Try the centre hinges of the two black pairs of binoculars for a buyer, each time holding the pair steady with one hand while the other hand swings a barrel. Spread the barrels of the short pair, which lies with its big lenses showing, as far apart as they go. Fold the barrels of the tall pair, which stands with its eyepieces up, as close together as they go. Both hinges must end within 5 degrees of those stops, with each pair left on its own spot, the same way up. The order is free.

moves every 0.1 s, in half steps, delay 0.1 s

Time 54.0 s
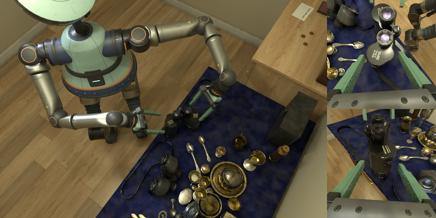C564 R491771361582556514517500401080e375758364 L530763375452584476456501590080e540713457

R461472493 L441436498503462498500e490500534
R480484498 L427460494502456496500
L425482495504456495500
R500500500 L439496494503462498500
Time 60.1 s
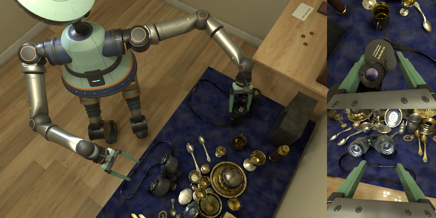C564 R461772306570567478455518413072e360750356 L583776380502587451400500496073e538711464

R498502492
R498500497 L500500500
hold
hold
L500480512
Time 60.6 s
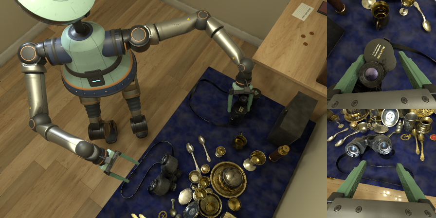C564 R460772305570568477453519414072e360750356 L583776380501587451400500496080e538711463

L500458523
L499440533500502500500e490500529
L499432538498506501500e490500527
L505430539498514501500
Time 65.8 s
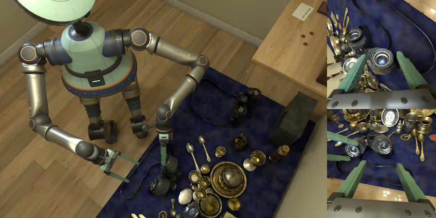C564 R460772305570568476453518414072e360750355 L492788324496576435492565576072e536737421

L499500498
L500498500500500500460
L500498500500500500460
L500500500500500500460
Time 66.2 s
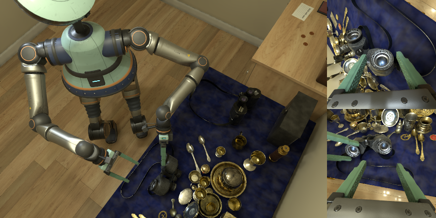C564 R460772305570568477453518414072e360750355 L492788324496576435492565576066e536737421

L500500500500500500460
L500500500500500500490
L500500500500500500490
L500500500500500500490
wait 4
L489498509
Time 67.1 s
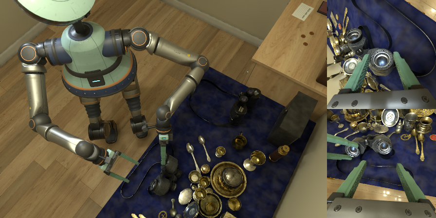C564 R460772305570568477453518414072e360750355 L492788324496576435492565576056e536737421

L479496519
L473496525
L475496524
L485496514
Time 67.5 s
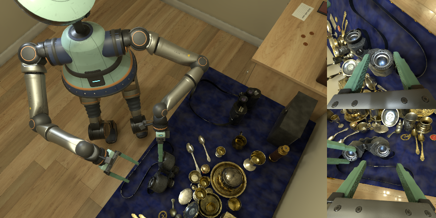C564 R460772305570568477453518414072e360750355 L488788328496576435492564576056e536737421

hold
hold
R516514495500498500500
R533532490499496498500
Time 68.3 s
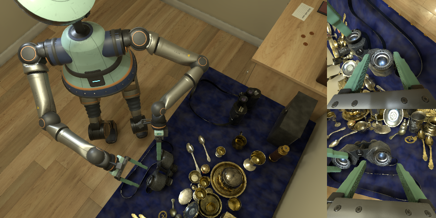C564 R471782301571567478456517412072e370750357 L487788330496576435492564576056e536737422

R538534489
R528524493
R514514496
hold
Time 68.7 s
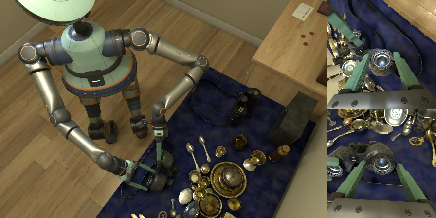C564 R478789298571567478457518412072e382746360 L487788329496576435492564576056e536737422

R502502499500502500460
R502502499500502500460
R502502499500502500460
R500504500500500500460 L497498502
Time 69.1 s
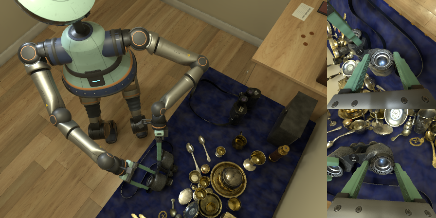C564 R478789298571566478456517412057e383746360 L487788329497576435492564576056e536737422

R502502503500500500490
R502502503500500500490
R502502503500500500490
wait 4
L501494502505506497500
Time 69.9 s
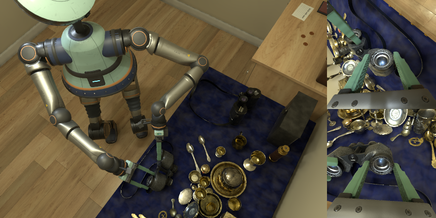C564 R478789298572566478457517412056e383746360 L487788329497576435491565576056e536737422

L502490503511510496500
L504486502519512493500
L505486504521514492500
L506484503523514491500
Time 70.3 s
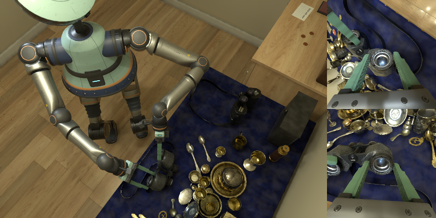C564 R478789298572566478456518412056e383746360 L488786330496582444498556583056e536736419

L506484503524516490500
L505484501524516490500
L504484502522514489500
L503486501518512492500
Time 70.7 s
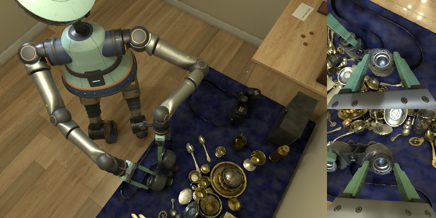C564 R478789298572566478457518412056e383746360 L490784330497591459510541591056e534733413

L503488501515510494500
L499494503510508497500
hold
hold
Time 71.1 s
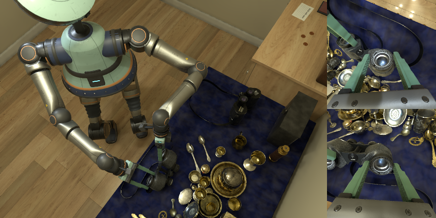C564 R478789298572566478456519412056e382747360 L490782329498594466515534593056e532732408

R502504503498498504516
hold
hold
hold
R505502504498500501500
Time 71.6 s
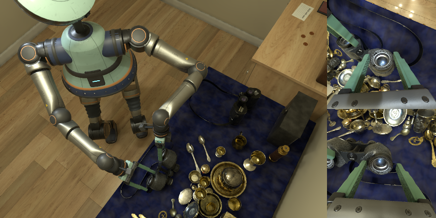C564 R478789298571566478456518412072e382746360 L491782330498594466515534593056e532732408

hold
R493490504
R474472511
R447454513 L498504501500502500500
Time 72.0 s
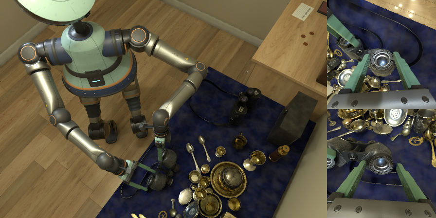C564 R478788299571566478456518412072e381747360 L490782330498594466516534593056e532732408

R434444518e419520485 L501510497495500499500
R436444517 L505516492489496497500
R448452514500500500500 L507518489487494498500
R467470510 L509518488487494498500
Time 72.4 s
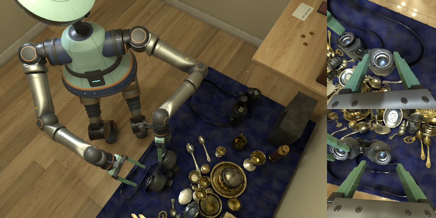C564 R466777302571566478456517412072e366750357 L490783329499592461515538591056e533732410

R484488505 L507520489486492499500
L507520489487492498500
R500500500 L508520490490494499500
L506516494493496500500
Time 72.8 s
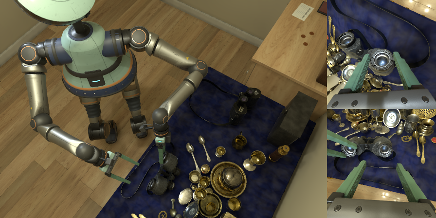C564 R461773304571566478456517412072e361751356 L492787326502586449511550586056e534735413

hold
L502506499503498501516
L502504499504498500500
hold
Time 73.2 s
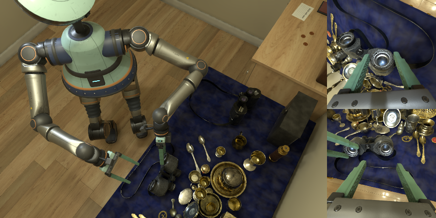C564 R461773304571567478456518412072e361751356 L492789325502585447510553584066e534736414

hold
hold
hold
R500500500500500500508 L499478514500500500508
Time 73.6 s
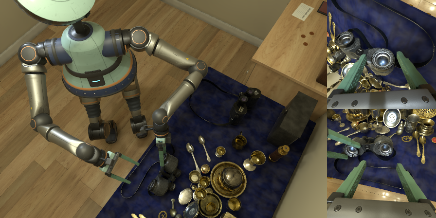C564 R461773304571567478456518412072e361751356 L492789325503585448510552585072e534736414

L498452529
L498430540
L497420546
L497416546
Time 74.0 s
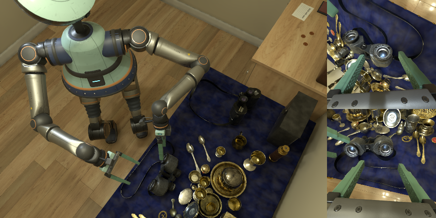C564 R461773304571567478456518412080e361750356 L492778332503585447510552585080e536732417

L497416541
L497428534501500502500e509466515
L499444526
L499470514
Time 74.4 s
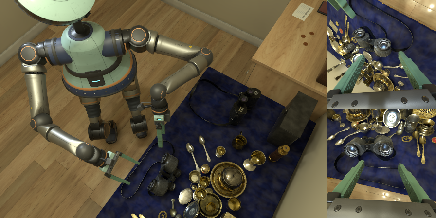C564 R461773304571566478456518412080e361750356 L491761341503585447510552585080e539725422

L500492504
hold
hold
hold
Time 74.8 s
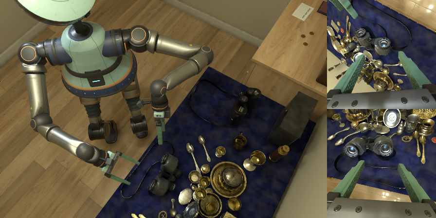C564 R461773304571567478456518412080e361750356 L491759342503585448510552585080e539723422

hold
hold
hold
hold
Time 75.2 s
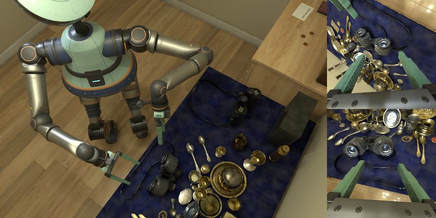C564 R461773304571567478456518412080e361750356 L491759342503585448510552585080e539723422

hold
hold
hold
hold
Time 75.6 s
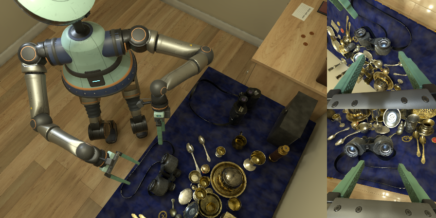C564 R461773304571567478456518412080e361750356 L491759342503585448510552585080e539723422

done
